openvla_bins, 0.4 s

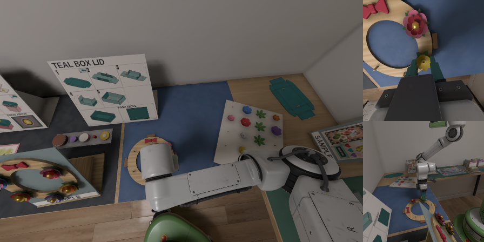R -58 187 497, 1 41 91, 99 -10 4, 34. Base. Head 29 66. Camera 575, 0 -41 -91

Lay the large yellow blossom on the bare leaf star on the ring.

129 131 136 128 128 128 98 128 128 128 128 128
